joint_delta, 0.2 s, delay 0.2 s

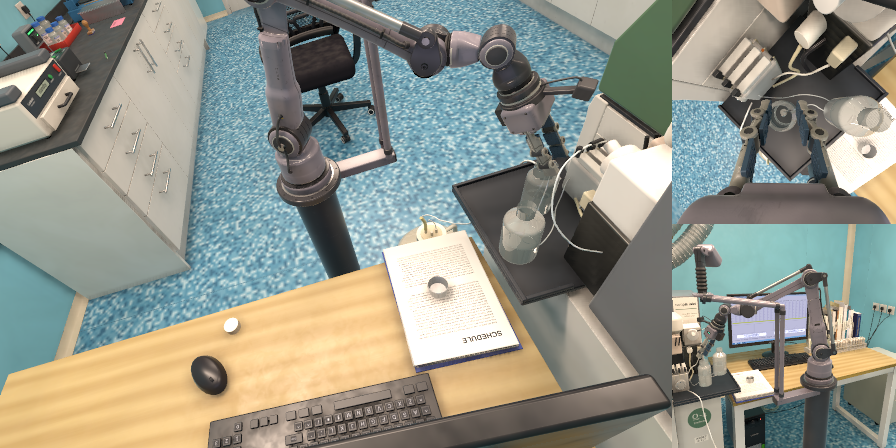R joints -60 11 118 -1 61 19, 270 455 1003, 26 41 -87, 68 -72 -13, 33. Camera 711 71 1506, -66 -4 -75, 19 96 -22

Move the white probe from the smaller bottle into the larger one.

R500500499500500500467
